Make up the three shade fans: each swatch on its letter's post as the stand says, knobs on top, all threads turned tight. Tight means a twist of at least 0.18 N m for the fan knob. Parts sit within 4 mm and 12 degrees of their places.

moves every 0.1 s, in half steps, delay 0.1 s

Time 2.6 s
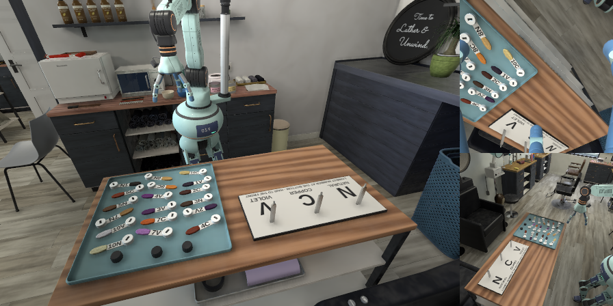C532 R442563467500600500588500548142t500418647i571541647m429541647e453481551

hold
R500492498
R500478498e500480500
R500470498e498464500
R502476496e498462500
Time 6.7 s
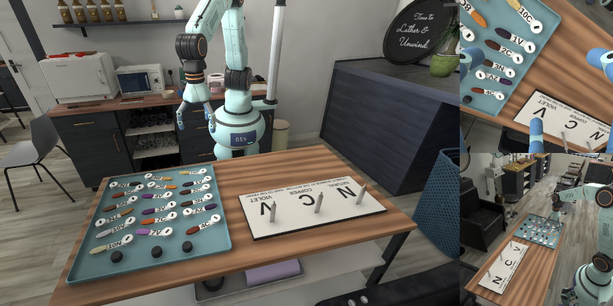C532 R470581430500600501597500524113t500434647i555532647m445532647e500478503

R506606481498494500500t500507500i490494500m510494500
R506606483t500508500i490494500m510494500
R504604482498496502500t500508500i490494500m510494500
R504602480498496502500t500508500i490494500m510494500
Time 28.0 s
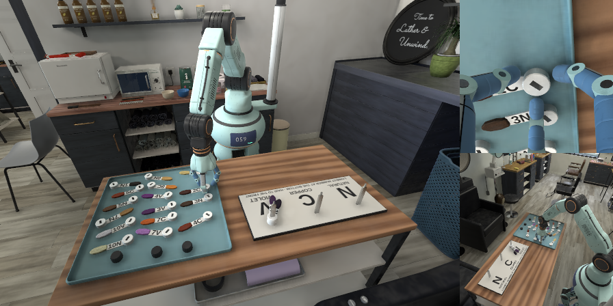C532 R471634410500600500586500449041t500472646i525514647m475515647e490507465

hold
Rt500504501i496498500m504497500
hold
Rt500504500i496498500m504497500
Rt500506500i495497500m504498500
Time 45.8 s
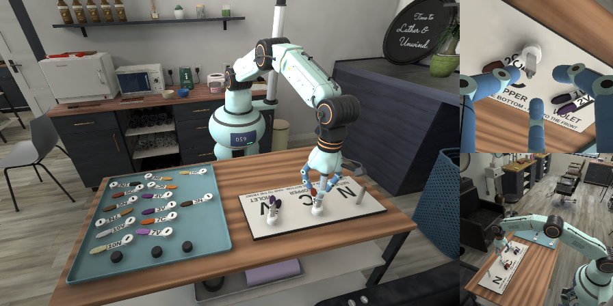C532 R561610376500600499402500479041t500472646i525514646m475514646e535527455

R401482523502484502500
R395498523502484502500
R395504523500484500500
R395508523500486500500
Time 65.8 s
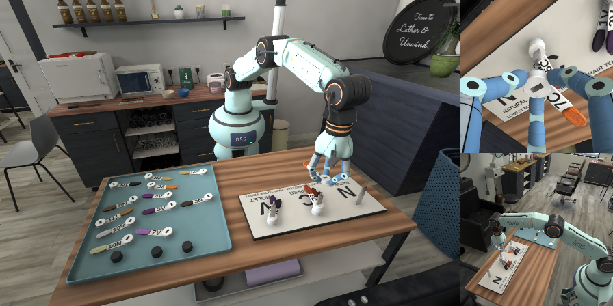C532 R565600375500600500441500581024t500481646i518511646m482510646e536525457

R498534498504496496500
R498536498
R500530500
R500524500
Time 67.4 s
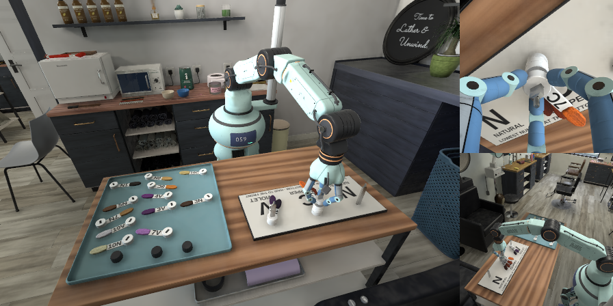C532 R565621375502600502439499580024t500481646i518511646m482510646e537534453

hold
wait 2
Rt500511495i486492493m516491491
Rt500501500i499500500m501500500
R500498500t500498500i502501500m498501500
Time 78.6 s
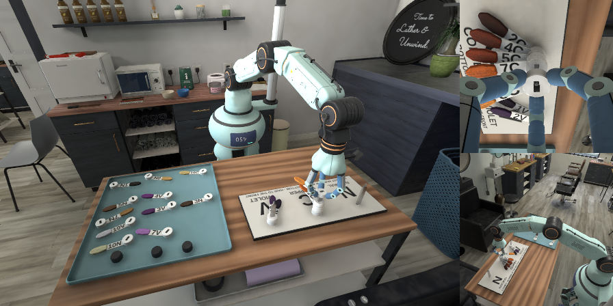C532 R565613375500600500471500404024t500480646i518510646m484510646e537529455

R500532500
R500526500
R500512500
R500504500
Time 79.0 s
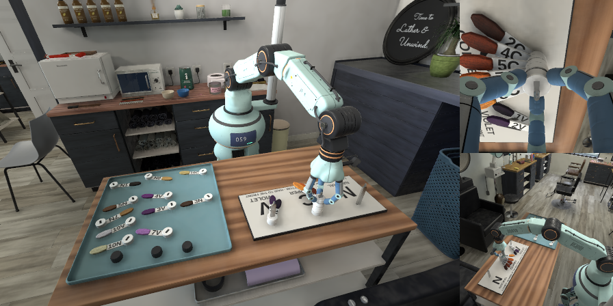C532 R565619375500600500471500404024t500480646i518510646m484510646e537532454

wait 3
Rt500511495i485491492m514491492
R500498500t500501500i499500500m501500500
Rt500498500i502501500m498501500
R500494500t500496500i503502500m497502500
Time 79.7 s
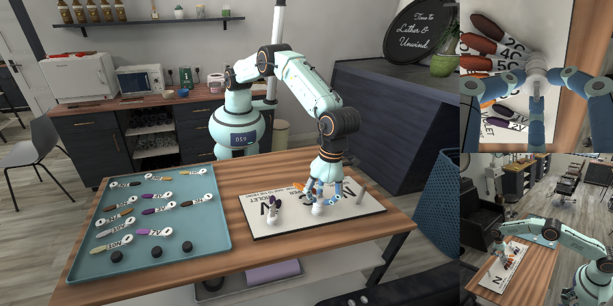C532 R565619375500600500471500404025t500479646i519510646m483510646e537532454

R498480502t500493500i505503500m493504500
R494464503t500493500i505503500m493504500
R474454515500496500500t500496500i503502500m495502500
R450456531500490500500t500499500
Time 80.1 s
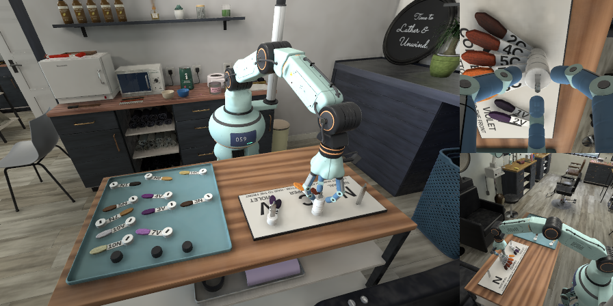C532 R564615375500600500471500404038t500472646i523513647m477514647e536529455

R427474544500486500500
R412498551502484500500
R408514554502484500500
R410518553502486500500
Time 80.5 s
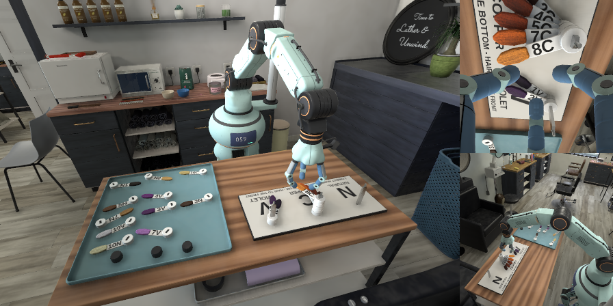C532 R550610384500600500480500402041t500471646i525514647m475514646e529513462

R410518555500484502500
R410518555500484502500
R410520555502484500500
R408520552502484500500
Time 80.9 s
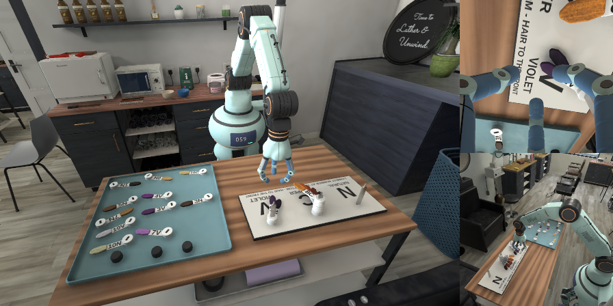C532 R530614396500600499492499400041t500471646i525514647m475514646e519502468

R408518552500484502500
R410518553500486502500
R412518553502486500500
R410520555502484500500
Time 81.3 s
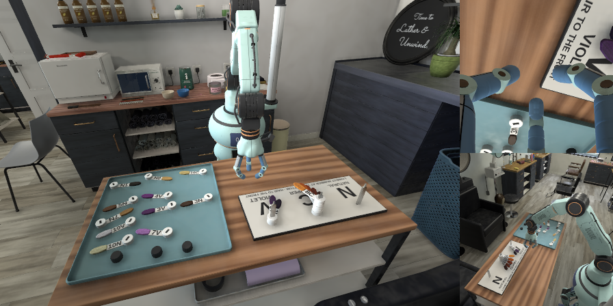C532 R510618408500600499504499400041t500471646i525514647m475514646e510497473

R410520555500484502500
R410518553500484502500
R412518553502484502500
R410520555502484502500
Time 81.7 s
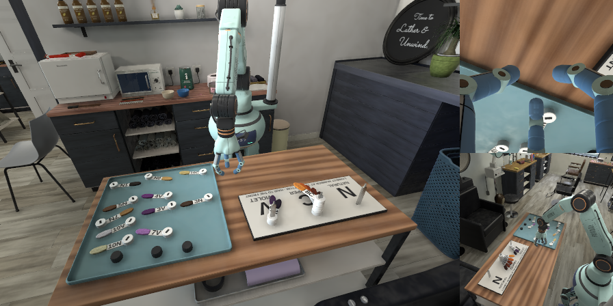C532 R491622420501600499516499401041t500471646i525514647m475514646e501494476

R410518553500486500500
R421516546500486500500
R438514538502488502500
R457510526502492502500
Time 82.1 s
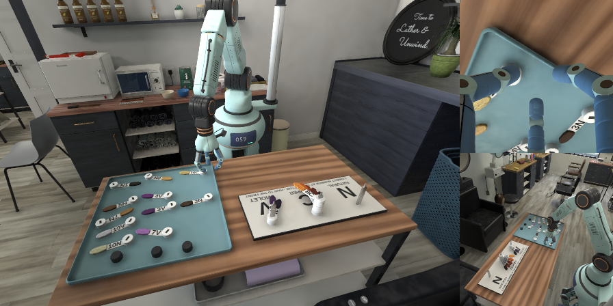C532 R472626432501600500527499404041t500471646i525514647m475514646e492493479

R476506514
hold
hold
hold
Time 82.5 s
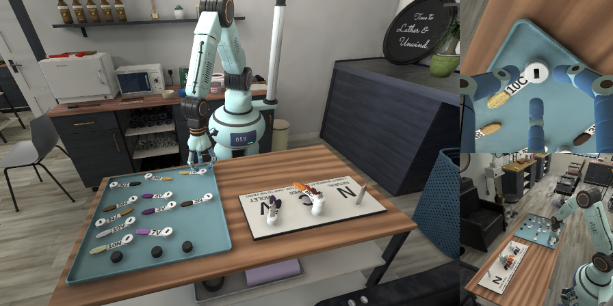C532 R466628435500600500530500405041t500471646i525514647m475514646e488494479

R502512500
R502522502
R502526502
R500524500
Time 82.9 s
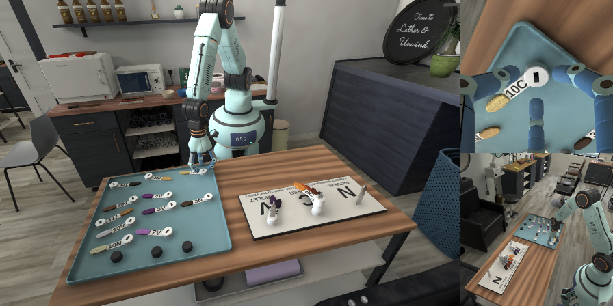C532 R466630435500600501530500405041t500471646i525514647m475514646e488495478

R500518500
R500512498
hold
hold
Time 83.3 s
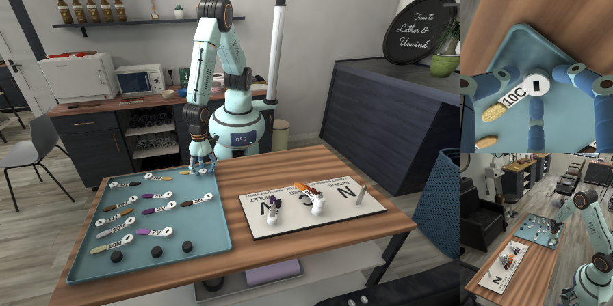C532 R466634435500600500530500405041t500471646i525514647m475514646e487497476

hold
Rt500504500i496498500m504498500
hold
Rt500504500i496498500m504498500
Rt500504500i496497500m504498500
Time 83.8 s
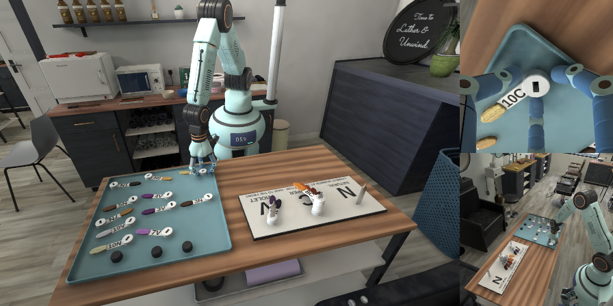C532 R466634435500600500530500405036t500474646i522513647m478513646e487497475

Rt500504500i496497500m504498500
Rt500504500i496497500m504498500
Rt500499500i498499500m500499500
Rt500508497i489494495m511494495
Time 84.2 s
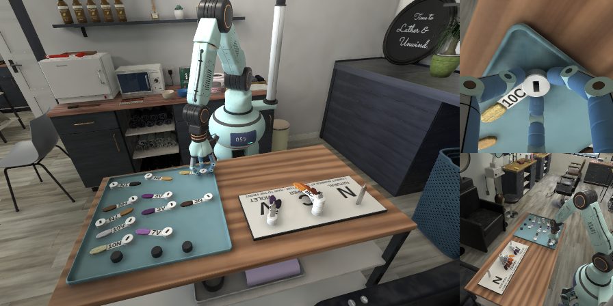C532 R466634435500600500530500405028t500478647i519511647m481511647e487497475

Rt500517492i479488487m521488487
Rt500524487i472484480m529484480
R500490500t500522488m527485482
R500468500i473485482
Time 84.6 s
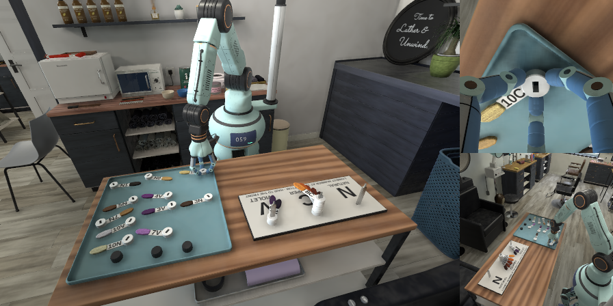C532 R466634435500600500530500405024t500479646i517510646m482510646e487497475

R509452495500502500500i474484482
R524444486500504500500
R545450473500508500500
R571460457500514500500
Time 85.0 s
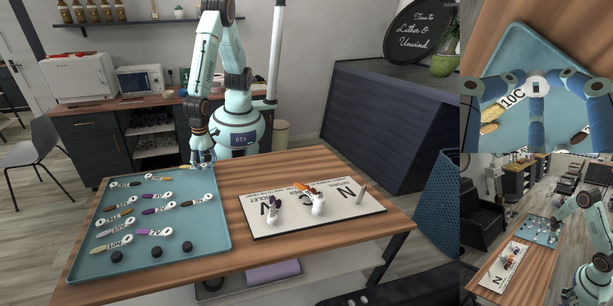C532 R468625434500600500529500404024t500480645i517510646m483510645e491492480

R588470447500516500500
R595474444500518500500
R595478444500518498500
R592480446500516498500
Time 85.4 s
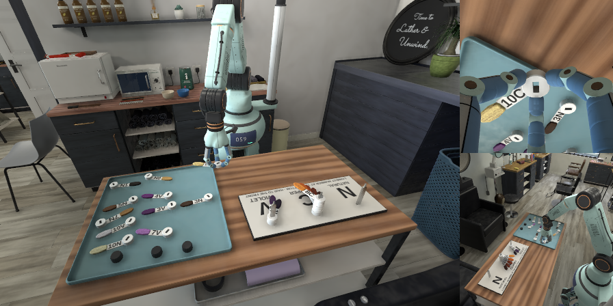C532 R486618423499600500517501402024t500480645i517510646m483510645e500491480

R595480444498516498500
R592480446498518500500
R592480446500518500500
R595478444500516498500
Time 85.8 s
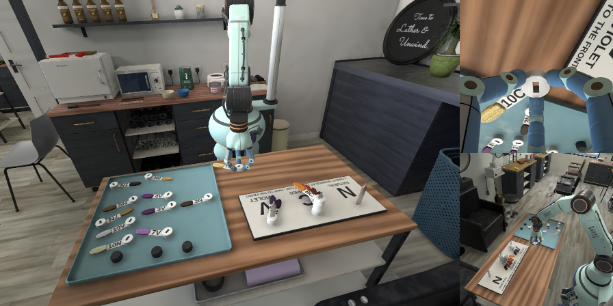C532 R506613411499600500505500400024t500480645i517510646m483510645e509493476

R595480444498516498500
R595480444498518498500
R592480446500518498500
R593480444500516500500
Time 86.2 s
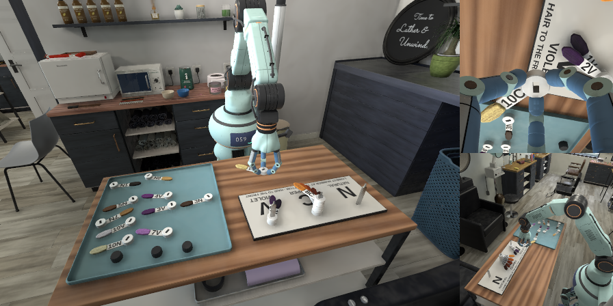C532 R527609399500600500491500400024t500480645i517510646m483510645e518499471

R592480446498516500500
R595480444498518498500
R592480446500516498500
R588482447500516500500
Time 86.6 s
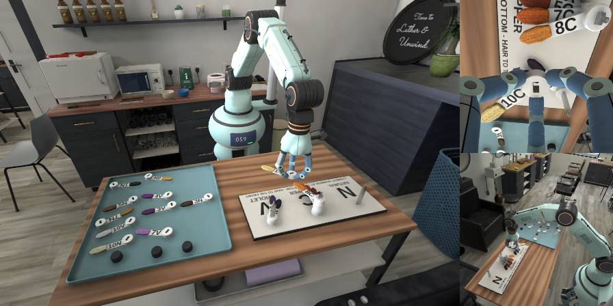C532 R547604386500600500478500402024t500480645i517510646m483510645e527509464

R577484454498514500500
R560486464498510498500
R535490478498506498500
hold
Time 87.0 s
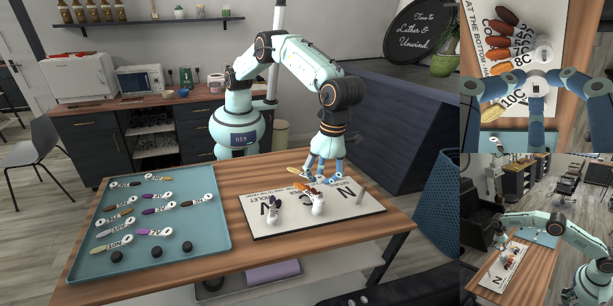C532 R563600377500600501469501405024t500480645i517510646m483510645e535523457

R502500498
hold
hold
R498516498500498500500
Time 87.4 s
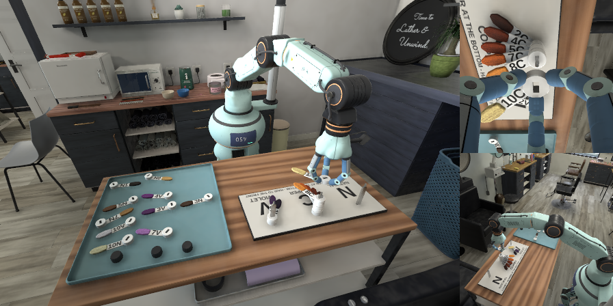C532 R565600375500600500468500405024t500480645i517510646m483510645e536525457

R498530498500496500500
R500536498
R500532498
R500528500
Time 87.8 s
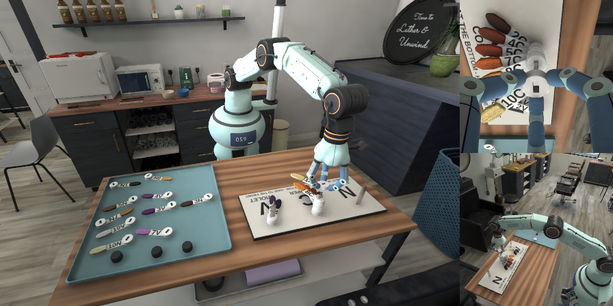C532 R565606375500600500469500405024t500480645i517510646m483510645e536527456

R500520500
R500514502
R500512500i474483482
R500512500
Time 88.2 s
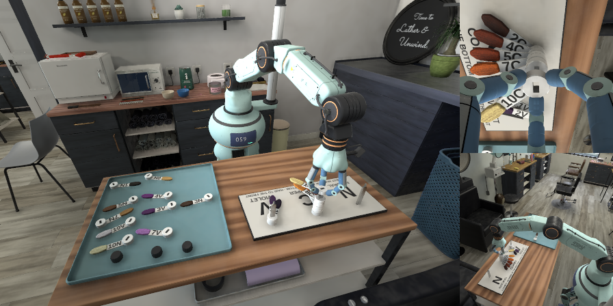C532 R565610375500600500469500405024t500480645i517510646m483510645e537529455

R500514500
R500514500
R500516500
R500518500
